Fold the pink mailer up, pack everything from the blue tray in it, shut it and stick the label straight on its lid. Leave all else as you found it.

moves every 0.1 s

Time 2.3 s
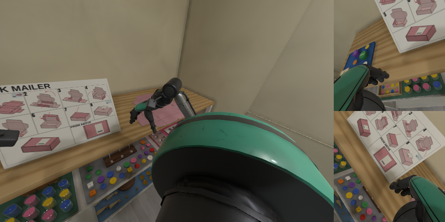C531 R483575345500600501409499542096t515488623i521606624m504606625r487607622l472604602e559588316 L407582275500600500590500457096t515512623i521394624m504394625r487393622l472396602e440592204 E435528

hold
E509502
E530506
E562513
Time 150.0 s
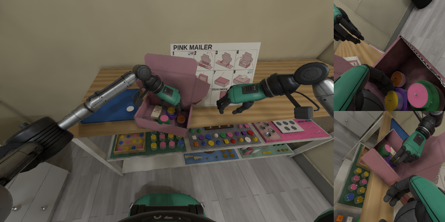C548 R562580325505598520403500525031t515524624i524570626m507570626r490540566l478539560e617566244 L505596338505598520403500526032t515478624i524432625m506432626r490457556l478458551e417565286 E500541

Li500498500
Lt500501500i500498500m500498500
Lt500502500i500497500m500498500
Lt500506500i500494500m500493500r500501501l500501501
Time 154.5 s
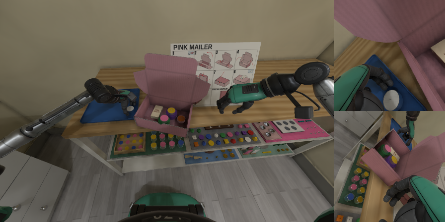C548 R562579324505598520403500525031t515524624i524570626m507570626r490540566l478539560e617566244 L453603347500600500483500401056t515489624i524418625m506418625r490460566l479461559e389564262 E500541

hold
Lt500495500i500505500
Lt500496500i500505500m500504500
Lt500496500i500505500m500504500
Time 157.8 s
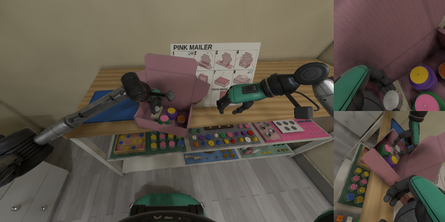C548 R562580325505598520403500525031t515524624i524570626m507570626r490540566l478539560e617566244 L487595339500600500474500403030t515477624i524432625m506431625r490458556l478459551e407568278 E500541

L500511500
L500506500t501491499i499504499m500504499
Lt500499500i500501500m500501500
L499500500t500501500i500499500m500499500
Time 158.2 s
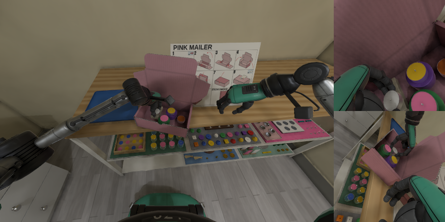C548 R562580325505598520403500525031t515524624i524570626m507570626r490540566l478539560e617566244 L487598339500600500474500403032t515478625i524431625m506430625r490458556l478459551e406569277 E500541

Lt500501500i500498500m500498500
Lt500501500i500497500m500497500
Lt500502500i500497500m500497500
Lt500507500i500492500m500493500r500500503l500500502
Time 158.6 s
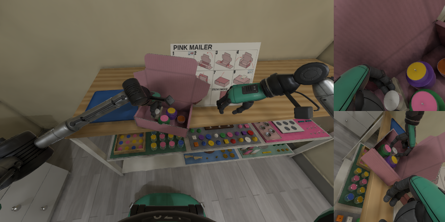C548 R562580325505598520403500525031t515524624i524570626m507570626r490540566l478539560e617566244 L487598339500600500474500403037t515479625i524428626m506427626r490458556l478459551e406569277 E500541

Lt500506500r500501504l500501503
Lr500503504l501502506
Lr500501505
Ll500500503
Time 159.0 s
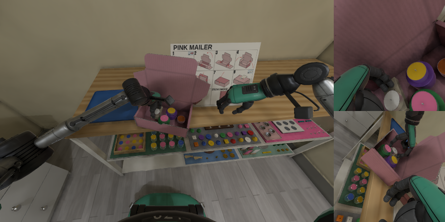C548 R562580325505598520403500525031t515524624i524570626m507570626r490540566l478539560e617566244 L487598339500600500474500403049t514485625i524421625m506421626r490460561l479461556e406569277 E500541

Lr500500504l500500502
Lr500500502l500500502
Lr500500502
Lr500500502
hold
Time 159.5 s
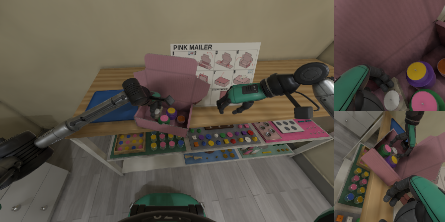C548 R562580325505598520403500525031t515524624i524570626m507570626r490540566l478539560e617566244 L487598339500600500474500403049t515485625i524421625m506421626r490460566l479460559e406569277 E500541

hold
R486500499 L500482499
R471500498501500500500 L499465498500502500500t501499500m500501500
R466500498502501499500 L496464498502510501500t501494499i499503499m500503499r500500499
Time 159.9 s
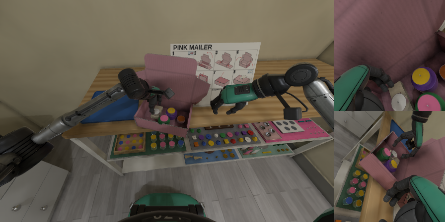C548 R554580324506598521403500525031t515524624i524570626m507570626r490540566l478539560e615567246 L487589339500600501471500404048t515485625i524421625m506422626r490460566l479460559e406567279 E500541

R466500498502501499500 L492472497503518502500t500498500i500503500m500503500r500500499
R465499497502500500500 L490481497503523502500t500497500i500502500m500502500
R466499497502500500500 L490488498504525502500t500493499i500504500m500504499r500500498l500500499
R466501499502500500500 L490493498504526503500t500497500i500504500m500503500r500500501l500501501
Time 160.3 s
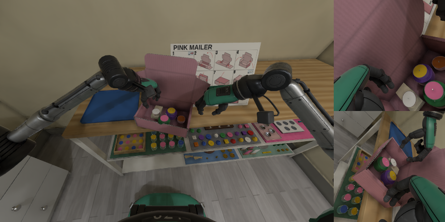C548 R539580323507597524403501526031t515524624i524570626m507570626r490540566l478539560e611570253 L483582338497600507440504420038t515479624i524425625m506426625r490460565l478460559e400562276 E500541

R467502500502501500500i500499500m500499500 L490495498504526503500t500497500i500502500m500502500r500500501l501500500
R468504504 L489496498504526502500t500501500i500501500l501500501
R471506507 L489497499504526502500t500499500i500501500m500501500
R482505505 L490498500504526502500t500493499i499504499m500504499r500500498l500500499
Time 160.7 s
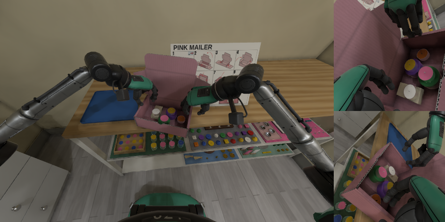C548 R526582325507597524404500527031t515524624i524569626m507569625r490540566l478539560e603574262 L478580338498599514414505450035t515478624i524428625m506427625r490460566l479461560e394558272 E500541

R494502501t500501500 L490499501504527502500t500498500i500503500m500504500r499500500l500501500
L491501501504527503500t500497500m500502500r500500499l500500499
L492502502505526503500t500501501r500500501l500500501
L492504503504526503500t500498500m500501500
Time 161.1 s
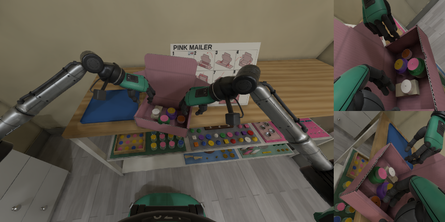C548 R526583325507597525404500527030t515524624i524569626m507569625r490540566l478539560e602575262 L474580338501598521401504488030t515475624i524430625m506430625r490460566l479461559e393557272 E500541

L491506504504526503500t501491498i499504499m500505499r500500498l500500499
L491506504504526502500t500501500i500501500m500500501r500500501l501500500
L492505503504525502500m500499501r500500501l500500501e506497508
L495502502502516502500l500500501
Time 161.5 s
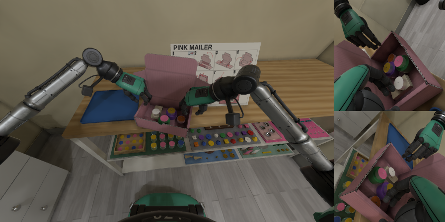C548 R526583325507597525404500527030t515525624i524569626m507569625r490540566l478539560e602575262 L471583340507597525403501525028t515474624i524432625m506431626r490460566l479461560e395557274 E500541

Lm500499500
Li500499500
hold
R500502501 L500502501
R501513506 L501514505
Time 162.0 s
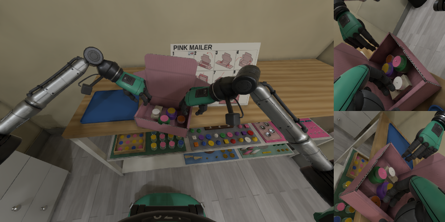C548 R526583326507597525404500527030t515525624i524569626m507569625r490540566l478539560e602575262 L471583341507597525404500526030t515475624i524431625m506431626r490460566l479461560e396557275 E500541

R502525509 L503526509
R502524508 L503524508
R501516505 L502516505
R501511503 L500512503501500500500
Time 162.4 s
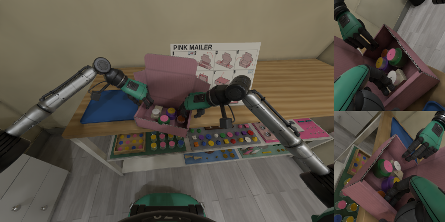C548 R527592329507597524404500527030t515525624i524569626m507569625r490540566l478539560e602577259 L472593343507597524404500526030t515475624i524431625m506431626r490460566l479461560e398560276 E500541

R501510502 L500511502
R501507501 L501506501
hold
L500500500
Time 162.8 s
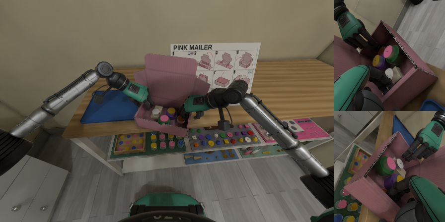C548 R527595330507597525404500527030t515525624i524569626m507569625r490540566l478539560e602578258 L472596344507597525404500526030t515475624i524431625m506431626r490460566l479461560e398561276 E500541

Rt500502501i500496500m500497500 Lt500498500i500502500m500503500
Rt500504501i500494500m500495500 Lt500495500i500504500m500505500
Rt500505500i500494500m500494500 Lm500505500
Rt500506500i500494500m500494500 Lt500496500i500504500m500506500
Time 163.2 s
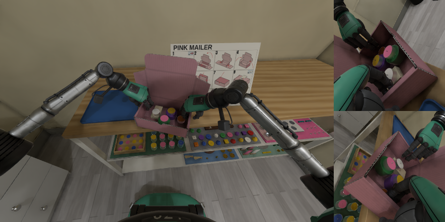C548 R527595330507597525404500527020t515528625i524563626m507564626r490540566l478539560e602578258 L472596344507597525404500526021t515471624i524434625m506435626r490460566l479461560e398561276 E500541

Rt500506500i500494500m500494500 Lt500496500i500504500m500506500
Rt500505500i500493500m500494500 Li500504500m500506500
Rt500506499i500498499m500499499 Lt500496500i500504500m500506500
Rt500506499 Lt500496500i500504500m500506500
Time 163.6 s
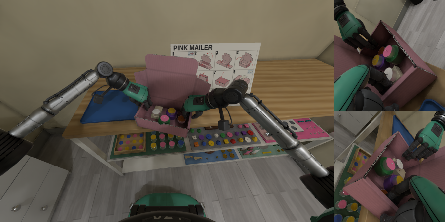C548 R527595330507597525404500527009t515535624i524559626m507560625r490540566l478539560e602578258 L472596344507597525404500526012t515467624i524439625m506442626r490460566l479461560e399561276 E500541

Lt500496500i500504500m500501499
Rt500502500 Lt500496500i500505500
Rt501511496i498491498m499493498r500500499l501500499 Lt500501500i500505500
Rt503525488i497484494m499486494r500500497l501500497 Lt500499500i500501500m500502500
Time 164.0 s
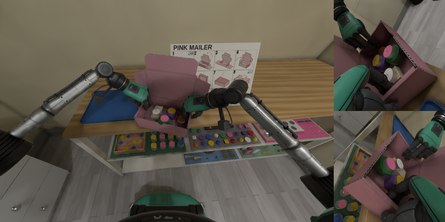C548 R527595330507597525404500527006t515538624i524559625m506559625r490540566l479539559e602578258 L472596344507597525404500526009t515466625i524443626m506442625r490460566l479461560e398561276 E500541

Rt505535481i496479491m499482491 Lt501485495i498506497m500508497r500500498l500500499
Rr500500497l501500497 Lt503471488i497513494m499515493r500500497l501500497
Rr500500497l501500497 Lt505463480i496518491m499519489
Rr500500497 Lr500500497l501499497
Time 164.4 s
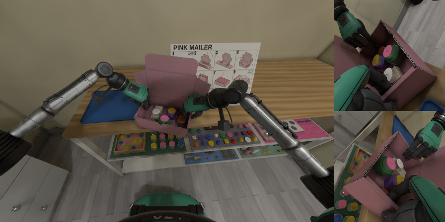C548 R527595330507597525404500527003t516539623i522558625m510558624r490540562l479539555e602578258 L472596344507597525404500526003t514462624i522444625m504444625r490460564l479461557e398561275 E500541

Rm495484492r500500497l500500498 Lt505465481i497518492r500500497l501500497
Rr500500497l500500498 Lr500500497
Lr500500497l500500498
Rr500501498l500501498
Lm502519489r500499497l500500498
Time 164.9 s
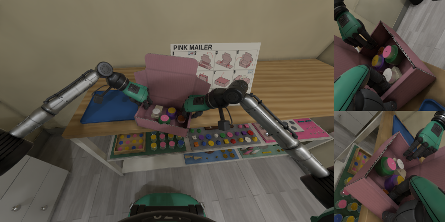C548 R527595330507597525404500527003t514540623i521558625m505558624r491540558l479540553e602578258 L472596344507597525404500527003t513462624i521444625m503444625r490460560l479460554e399561276 E500541

R499498500
Rr499501499l500501499 Ll500499498
hold
Lt504465481r499499499
Rr500501499l500501499
Ll500499499
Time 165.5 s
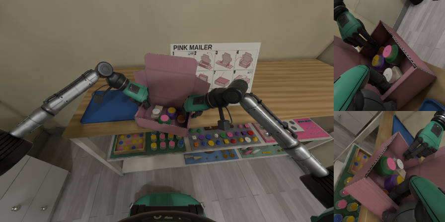C548 R527595330507597525404500527003t514539623i521558625m505558624r490541557l478542551e602578259 L472596344507597525404500526003t515462624i521444625m507444625r490459557l478459552e398561275 E500541

R500497499 L500497499r500499499
R500494499r500502499 L500494499
R500489499 L500489499
R499484498 L500484499
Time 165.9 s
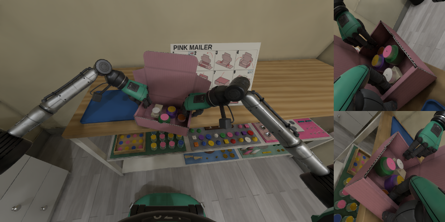C548 R527592329507597525404500527003t514540623i521558625m505558624r490543556l478542551e602577259 L472593344507597525404500526003t515462624i521444625m507444625r490458556l478458551e398561276 E500541

R499484498 L500484498
L500491498
hold
hold
hold
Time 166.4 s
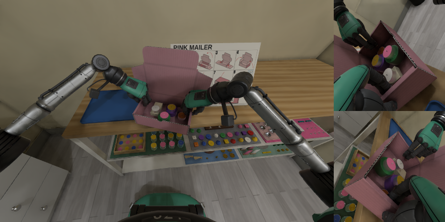C548 R527589329507597525404500527003t514539623i521558625m505558624r490543556l478542551e602576261 L472590344507597525404500526003t515462624i521444625m507444625r490458556l478458551e398559276 E500541

R501489499500498500500 L500490494500498500500
R501479498500495500500 L500480489500496500500
R501475496501494500500e498495509 L499475485500494500500
R502478496500493500500 L499477482500492500500
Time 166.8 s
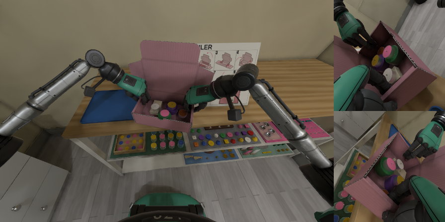C548 R527582328505597526402500521003t514539623i521558625m505558624r490543556l478542551e601574263 L471583340505597525402500521003t515462624i521444625m507444625r490458556l478458551e395557274 E500541

R502486496500492500500t505533482m500483491 L500486480500492500500
R502494496500492500500 L500496480500492500500
R501498496500492500500 L500499481500492500500
R501499497500492500500 L500499482500492500500
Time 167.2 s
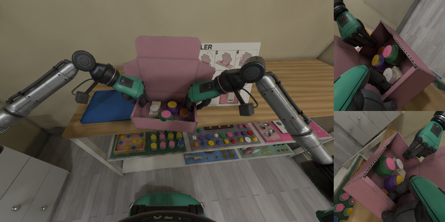C548 R528579327502597526400500509003t515539624i522557625m510557624r490543556l478542551e602573264 L471579332502597526400500509003t515462624i521444625m507444625r490458556l478458551e389556269 E500541

R501499497500493500500 L500499484500493500500e489494488
R501499497500495500500 L500500486499495500500i499517492m498520488r500499500e491494491
R500499498500497500500 L500500492
Ri498482492m496483490 L501500498500499499500
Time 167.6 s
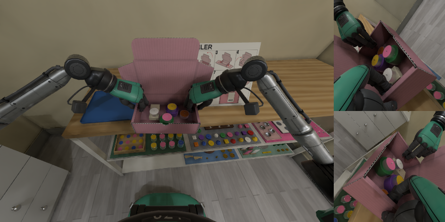C548 R528579326500596526400500501003t515539623i522557625m509557624r490543556l478542551e602573265 L471580326500597526400500501003t514462624i521444625m505444625r490457556l478458551e386554265 E500541

L501499500i499516493m500519489
L500499500500500500500
Rm504486493
B500498500
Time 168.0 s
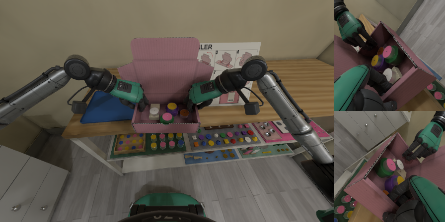C548 R528579326500596526400500501003t512539623i521557625m501557624r490543556l478542551e602573265 L471579326500597526400500501003t514462624i522444625m504444625r490457556l478458551e386554265 E500541

B501494500
B501488501
R502500500m501484492 B501483502
B502479502
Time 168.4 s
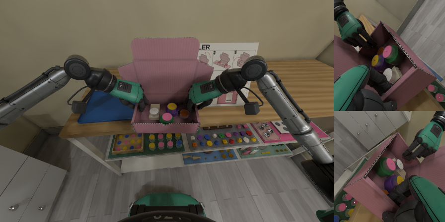C548 R528579326500596526400500501003t514539623i522557625m504558624r490543556l478542551e602573264 L471580326501597526400500501003t514462624i522444625m504444625r490457556l478458551e386554264 E500541

B503475501
Lt504465481 B503470502
L501499500 B503465503
B504461503
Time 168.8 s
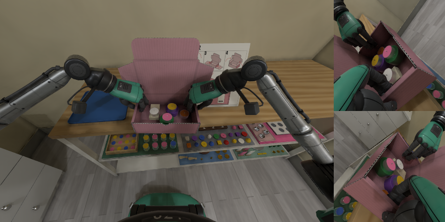C548 R528579326500596526400500501003t514539623i522557625m505557624r490543556l478542551e603573264 L471580326501597526400500501003t514462624i522444625m504444625r490457556l478458551e386554264 E500541

B504457503
B505453503
B505450504
B505447504
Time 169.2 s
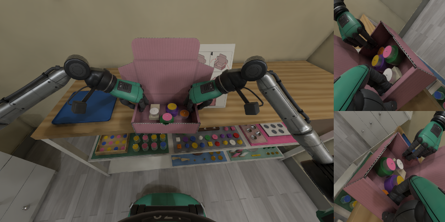C548 R528579326500596526400500501003t514539623i522557625m505557624r490543556l478542551e602573265 L471579326501597526400500501003t514462624i522444625m504444625r490457556l478458551e386554265 E500541

B505444504
B506441505
Rt504533482 B506438505
B507436505
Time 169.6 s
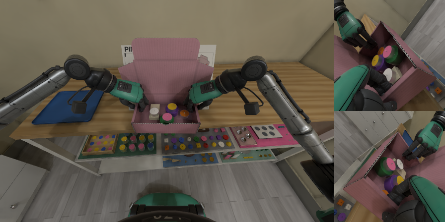C548 R528579326500596526400500501003t514539623i522557625m505557624r490543556l478542551e602573265 L471579326501597526400500501003t514462624i522444625m504444625r490457556l478458551e386554265 E500541

B507435505
B507433505
Lt503466481m501519489 B506432505
B507431505
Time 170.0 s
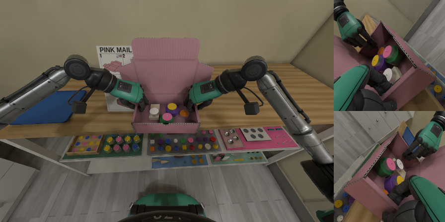C548 R528579326500596526400500501003t514539623i522557625m505557624r490543556l478542551e602573264 L471579326501597526400500501003t514462624i522444625m504444625r490457556l478458551e386554264 E500541

B507430505
B507430505
B507431505
Lt503466482i499515494 B507431505
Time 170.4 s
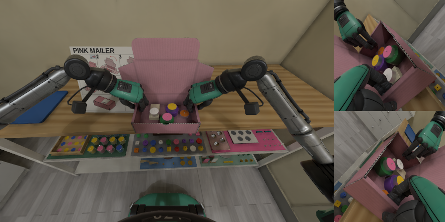C548 R528579326500596526400500501003t514539623i522557625m505557624r490543556l478542551e602573264 L471579326500597526400500501003t514462623i522444625m505444625r490457556l478458551e386554265 E500541

B507432505
B506434505
Li497513495 B506435505
B506436505
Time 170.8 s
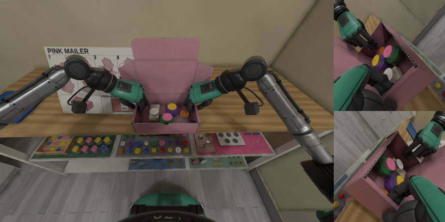C548 R528579326500596526400500501003t514539623i522557625m505557624r490543556l478542551e602573264 L471579326500597526400500501003t515462624i525444625m505444625r490457556l478458551e386554265 E500541

Rt503533482m500484491 B507439505
B506442504
B505444504
B505447504
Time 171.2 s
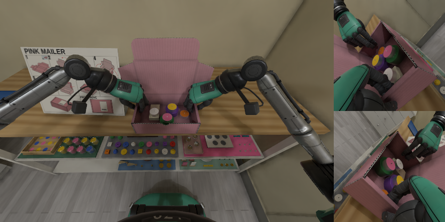C548 R528579326500597526400500501003t514539623i522557625m509557624r490543556l478542551e602573264 L471580326500597526400500501003t515462624i525444625m505444625r490457556l478458551e386554264 E500541

Ri498483492m496483490 B505451504
B505454503
B504458503
B504462503
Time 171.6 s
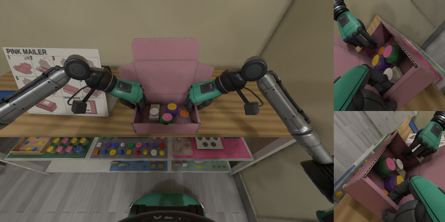C548 R528579326500596526400500501003t514539623i522557625m507557624r490543556l478542551e602573264 L471579326500597526400500501003t515462624i525444625m505444625r490457556l478458551e385554264 E500541

B503466503
B503470502
B502475502
B502480502
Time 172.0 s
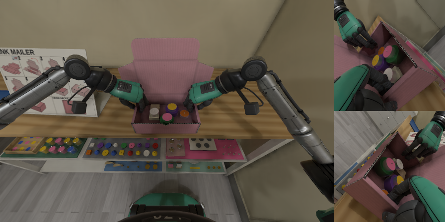C548 R528579326500596526400500501003t514539623i521557625m507557624r490543556l478542551e601573264 L471579326500597526400500501003t515462624i525444625m505444625r490457556l478458551e385554265 E500541

B502485501
Li496514494 B501489500
B500494500
hold
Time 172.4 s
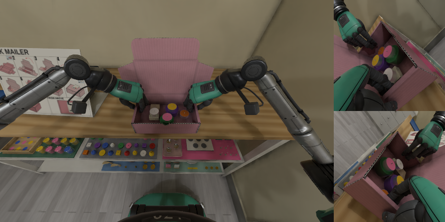C548 R528579326500597526400500501003t514539623i521557625m507557624r490543556l478542551e602573264 L471579326500597526400500501003t515462624i525444625m505444625r490457556l478458551e385554264 E500541

hold
hold
hold
hold
